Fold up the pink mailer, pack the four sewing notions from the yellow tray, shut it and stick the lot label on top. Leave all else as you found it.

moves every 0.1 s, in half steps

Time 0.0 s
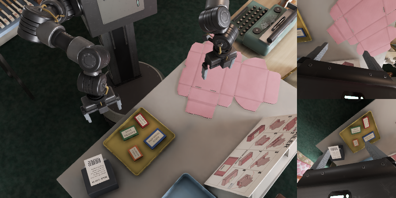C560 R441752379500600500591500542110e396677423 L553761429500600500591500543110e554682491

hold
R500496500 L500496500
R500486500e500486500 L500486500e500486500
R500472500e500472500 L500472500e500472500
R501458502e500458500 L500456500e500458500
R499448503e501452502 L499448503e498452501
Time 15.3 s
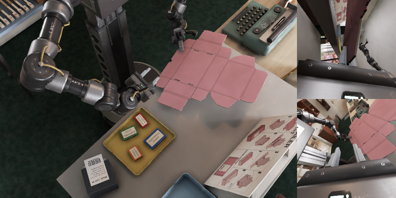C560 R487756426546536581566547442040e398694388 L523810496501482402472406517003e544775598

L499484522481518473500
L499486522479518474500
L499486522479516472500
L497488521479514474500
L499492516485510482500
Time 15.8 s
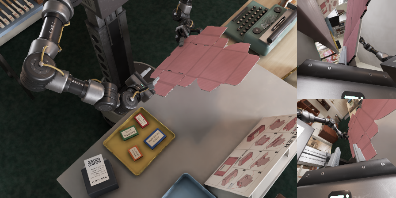C560 R488756426546536581566547442040e398694388 L522807502480468407455419538003e547773597

L500494509
hold
hold
hold
R535522490519506513500 L498500501500500500505
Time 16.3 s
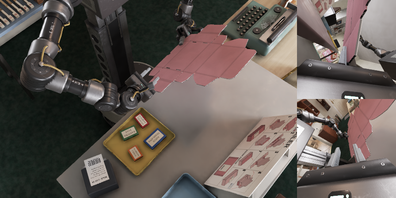C560 R488756426546536581566547442040e398694388 L522806503478466409454421541003e547773597

R573546482538514526500
R597562477552516536500
R599562477554516537500
R596558485545512530500
R593556501533508524500 L498498501497500499500
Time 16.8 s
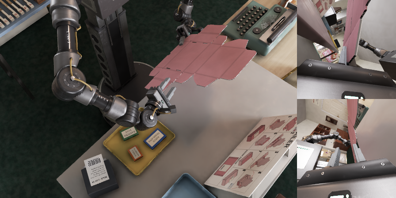C560 R506767421548518586546578458040e418717391 L522806503478466408454421540003e547773597

R583540537518504511500
R572528570
R564518592
R557514595
R542510578
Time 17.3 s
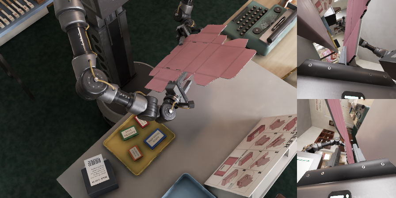C560 R524776434549512587539586466040e433729398 L522806503478466409454421541003e547773597

R529508553500502500496
R513504525
R504502509500500500496
R500500500500500500496
hold
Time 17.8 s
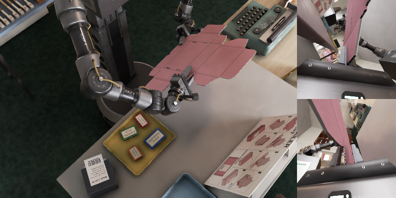C560 R530777444549512586539586466032e436730399 L522806503478466409454421541003e547773597

R500500500498500501496
hold
R500498500500500500496
R498500501
R498500501500500500496
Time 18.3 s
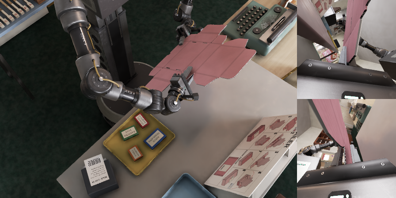C560 R530777444549512586539586466024e436730399 L522806503478466409454421541003e547773597

R500500500500500500500
R500500500500500500496
hold
R500500500500500500496
hold
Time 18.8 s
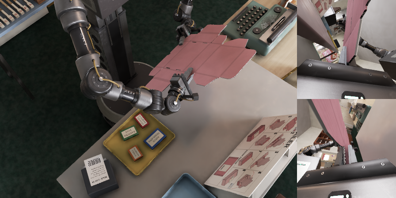C560 R530777444549512586539586466012e436730399 L522806503478466409454421541003e547773597

R500498500500500500497
hold
R500500500500500500497
hold
R498500501500500500497
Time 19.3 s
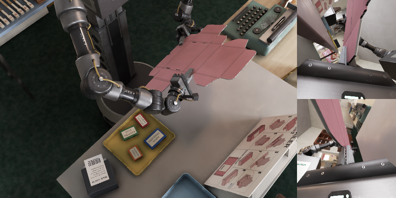C560 R530777444549512586539586466003e436730399 L522806503478466409454421541003e547773597

hold
hold
R500500500500500500505
hold
R500500500499500498500 L500498500502498504500
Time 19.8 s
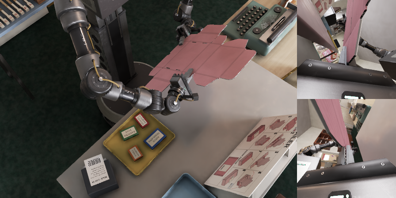C560 R530777444549512586539586466003e436730399 L522806503478466409454421541003e547773597

R504504498491500489500 L500490500519498522500
R506508495481500478500 L499480503538498544500
R508512494475500474500 L499474503549498559500
R507514497474500472500 L498474501550498561500e558438540
R506520495471498471500 L503480497552498562500
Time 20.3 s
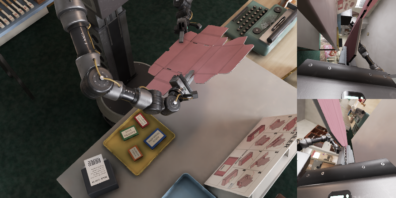C560 R531779442552516584553571453003e437729399 L522802504487492401489401509003e557763605

R506530495471498471500 L506488493552500562500
R506540495471498471500 L510496489552500562500
R505544498473498470500 L512500488554498561500
R504544498473498470500 L515502484554498561500e554438488
R504546498471498471500 L518504481554498561500
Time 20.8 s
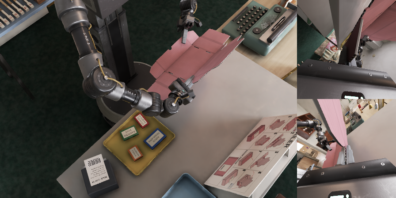C560 R533789441557521580567544440003e438731401 L524801501481529406538414466003e569749608

R504548498471498471500 L522508477552500562500
R504550498473498470500 L524510476555500563500
R503546501474498472500 L526514475554500561500
R503548501474498472500 L528516474553500559500
R501546502477498473500 L528518474550500556500e537458428
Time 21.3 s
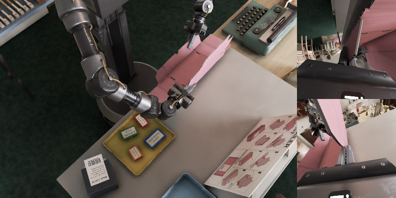C560 R533801440562524575574513434003e440737404 L530804496459552425570466438003e581735598

R501544502478498475500 L526518475547500549500e528470428
R501532502 L517518484530498532500
R501520502493498494500 L507514490515498513500
L501510497
R500502504
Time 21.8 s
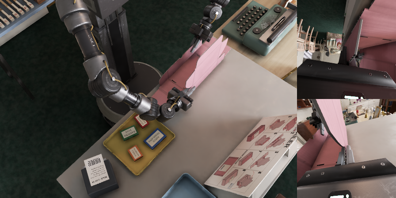C560 R533807440564523573575501434003e441742408 L533807493449556435574491434003e584732588

R500502504498500501500
R501502502
hold
R501502502498500501490 L498500496502500499510
L499500498502500499509
hold
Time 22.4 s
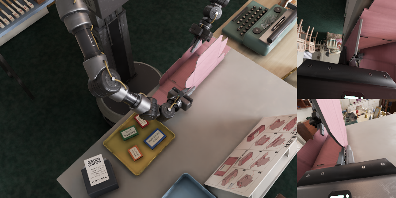C560 R533807440564523573575500434003e441742408 L533807493449556435575491434003e584732588

L501500497
hold
hold
hold
hold
L501496488500500500518
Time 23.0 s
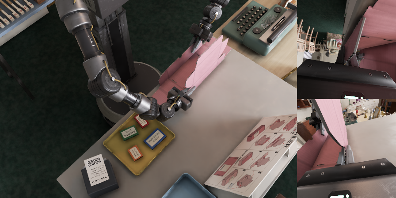C560 R533807440565523573575500433003e441742407 L533807493449557435574491434012e584732588

L505490473
L494482448507500501500
L468472425522500501500
L448468405529498496500e508478369
L446474397526498490500e498478356
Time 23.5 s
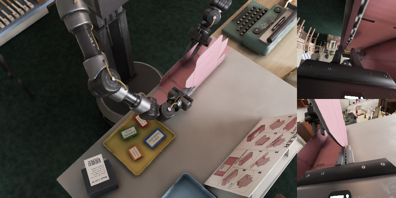C560 R533807440565524573575500433003e441742407 L528803481449564442574499433031e586729572

L462492407520498486500e488480367
L485504419514498487500
L505514438510498489500
L519522456
L526528470
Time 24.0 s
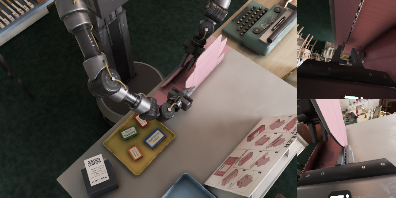C560 R533807440564524573575500434003e441742408 L524804464456575451575501434031e582726549

L524530480
L518528485
L516530486
L517532488
L517532488
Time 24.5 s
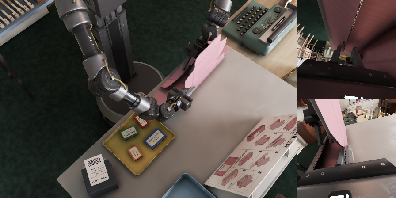C560 R533807440565524572575499433003e441742408 L526806462453574451574502433033e581728547

L515534489
L515534489
hold
L515532489
L513532490
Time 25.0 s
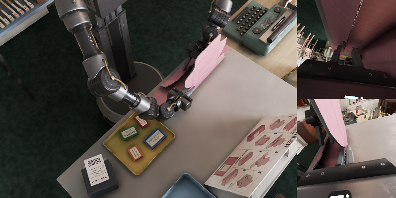C560 R533807440565524572575499433003e441742408 L527807461453573451574503433033e581728547

hold
hold
hold
hold
hold
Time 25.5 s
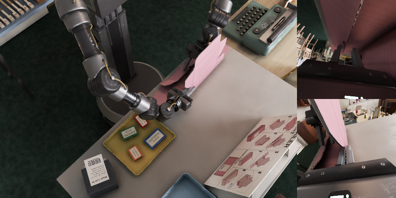C560 R533807440565524572575499433003e441742408 L527807461453573451574503433033e581729547

hold
L511526491
L511522491
hold
hold
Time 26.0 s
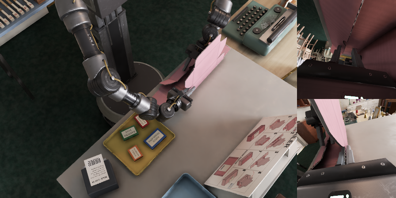C560 R533807440565524572575499433003e441742408 L527808461453574451574503433033e581729547

hold
L511522491
hold
hold
hold
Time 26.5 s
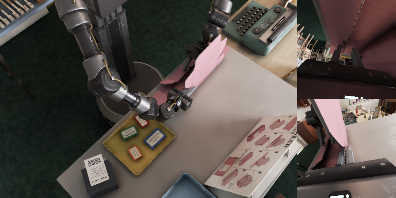C560 R533807440565524572575499433003e441742408 L527808461453574451574502433032e580729547

hold
L511520491
hold
L511520491
hold
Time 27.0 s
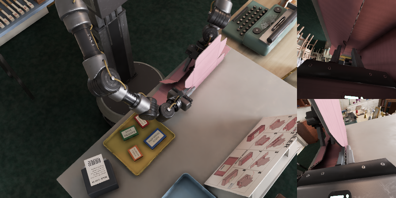C560 R533807440565524572575499433003e441742408 L527808461454574451574502433032e580729546

hold
hold
R501502506502498504500 L511520491
hold
hold
